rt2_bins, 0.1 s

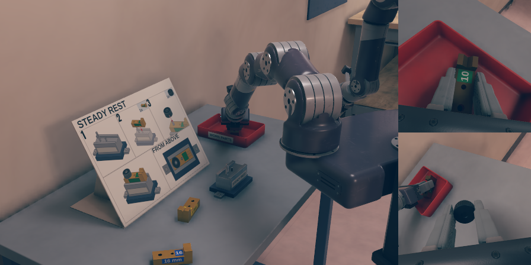R 456 -174 155, 80 3 -59, -19 -93 -31, 31. L 706 -16 32, 64 -38 -67, -51 -86 0, 30. Base. Camera -743 885 756, 81 -42 -40, -46 -89 0

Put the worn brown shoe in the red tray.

0 128 128 128 128 128 128 255 128 128 128 128 128 128 98 128 128 128
